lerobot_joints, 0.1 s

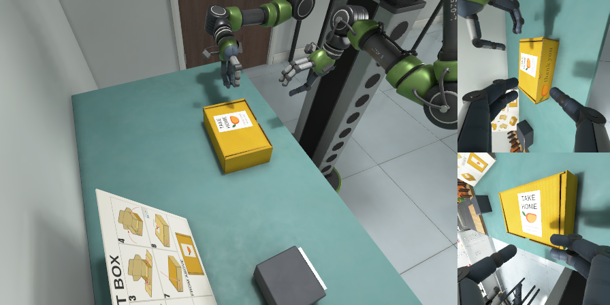R joints -6 -15 112 79 -81 98, 377 6 155, 6 64 -76, -4 -76 -65, 47, tips 0 -33 131, 12 31 132, -12 30 132. L joints -86 -44 143 -14 -97 79, 228 98 180, 81 -6 -59, -58 5 -81, 50, tips 0 34 146, 12 -32 147, -12 -32 147. Torso joints 685. Base. Camera 689 655 714, -26 -56 -78, -92 40 2
{"right_j1.pos": -5.9, "right_j2.pos": -15.4, "right_j3.pos": 112.4, "right_j4.pos": 79.0, "right_j5.pos": -81.1, "right_j6.pos": 97.6, "right_grip.pos": 37, "right_thumb_x.pos": 0.0, "right_thumb_y.pos": -33.1, "right_thumb_z.pos": 130.7, "right_index_x.pos": 11.5, "right_index_y.pos": 31.4, "right_index_z.pos": 131.9, "right_middle_x.pos": -11.5, "right_middle_y.pos": 30.4, "right_middle_z.pos": 132.2, "left_j1.pos": -85.7, "left_j2.pos": -43.6, "left_j3.pos": 143.2, "left_j4.pos": -14.0, "left_j5.pos": -97.2, "left_j6.pos": 79.1, "left_grip.pos": 39, "left_thumb_x.pos": 0.0, "left_thumb_y.pos": 34.3, "left_thumb_z.pos": 145.7, "left_index_x.pos": 11.5, "left_index_y.pos": -32.5, "left_index_z.pos": 146.6, "left_middle_x.pos": -11.5, "left_middle_y.pos": -32.5, "left_middle_z.pos": 146.7, "t1.pos": 684.6, "forward.pos": 0.0, "left.pos": 0.0, "turn_left.pos": 0.0}

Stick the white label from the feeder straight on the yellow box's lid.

{"right_j1.pos": 0.1, "right_j2.pos": -16.0, "right_j3.pos": 114.8, "right_j4.pos": 79.6, "right_j5.pos": -87.5, "right_j6.pos": 98.3, "right_grip.pos": 40, "right_thumb_x.pos": 0.0, "right_thumb_y.pos": -34.3, "right_thumb_z.pos": 130.8, "right_index_x.pos": 11.5, "right_index_y.pos": 32.6, "right_index_z.pos": 131.9, "right_middle_x.pos": -11.5, "right_middle_y.pos": 33.3, "right_middle_z.pos": 132.5, "left_j1.pos": -85.7, "left_j2.pos": -43.6, "left_j3.pos": 143.2, "left_j4.pos": -14.0, "left_j5.pos": -97.2, "left_j6.pos": 79.2, "left_grip.pos": 40, "left_thumb_x.pos": 0.0, "left_thumb_y.pos": 34.4, "left_thumb_z.pos": 145.6, "left_index_x.pos": 11.5, "left_index_y.pos": -33.4, "left_index_z.pos": 146.5, "left_middle_x.pos": -11.5, "left_middle_y.pos": -33.5, "left_middle_z.pos": 146.6, "t1.pos": 684.6, "forward.pos": 0.0, "left.pos": 0.0, "turn_left.pos": 0.0}
